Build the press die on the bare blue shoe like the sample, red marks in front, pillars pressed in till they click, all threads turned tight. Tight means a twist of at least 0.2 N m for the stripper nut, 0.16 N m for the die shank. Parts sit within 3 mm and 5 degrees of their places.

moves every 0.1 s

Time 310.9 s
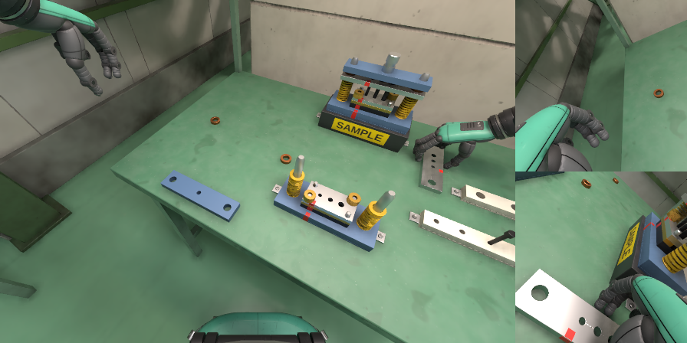C551 R622614350500600500412500548054t515511624i524580625m506581625r490541566l479539559e616541268 L428551347500600500500500400045t515484624i524423625m506423626r490460566l479460559e378532259 E500544

R501501500t500505500i500495500
Rt500504500i500495500m500496500
Rt500500501i500495500m500496500
Rt500499500i500495500m500496500
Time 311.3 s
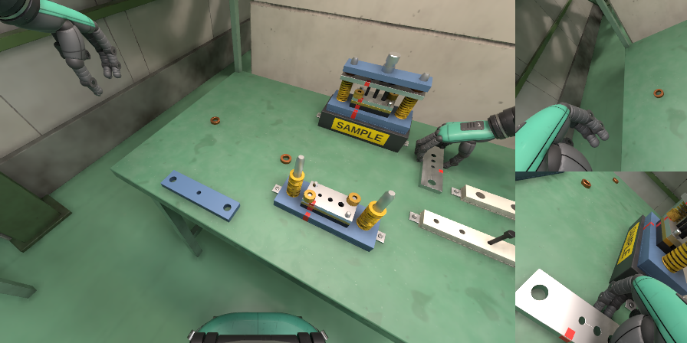C551 R622614351500600500412500548048t515513625i524576625m506577625r490541566l479539559e616541269 L428551347500600500500500400045t515484624i524423625m506423626r490460566l479460559e378532259 E500544

Rt500507500i499497500m500498500r500500499
Rt501525495i499491498m500491497r500500497l500500498
Rt503540489i498483496m500484495
R500500500t504542486i498480495m500481494r500500497l501500497
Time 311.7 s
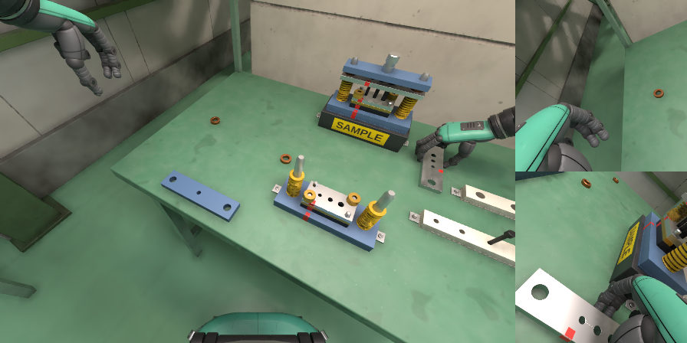C551 R622614351500600500412500548044t515517624i524576625m506576625r490541564l479539558e615541269 L428551347500600500500500400045t515484624i524423625m506423626r490460566l479460559e378532259 E500544

R500493500t504543485i498477494m499479493r500500497
R500483500m499479493l501501497
R499465501501503500500r500500497
R498448500501505500500l500500498
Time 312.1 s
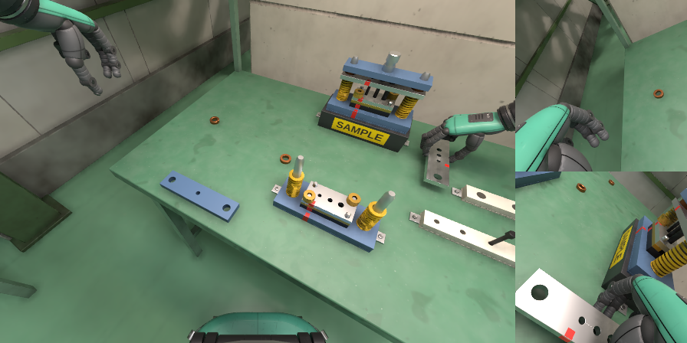C551 R621608350500600500413500549044t515517624i524575625m506575625r491540561l480540555e617538265 L428551346500600500500500400045t515484624i524423625m506423626r490460566l479460559e378532258 E500544

R498436498500506500500r499500497l500500498
R496433498500507501500e509476482
R486438497500509501500
R474446494500511500500r500501498l500501499
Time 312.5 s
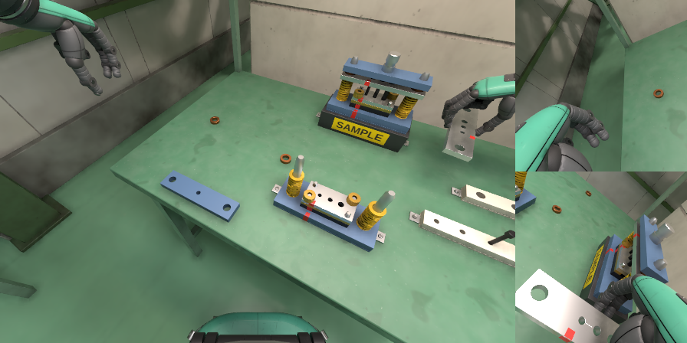C551 R618580349500600500420500560044t515517625i524575625m506575625r490540558l479540553e622529257 L428551346500600500500500400045t515484624i524423625m506423626r490460566l479460559e378532259 E500544

R460458489500513500500
R449471486500514500500
R442485484500514500500r500501499l500501499
R440492485500513501500
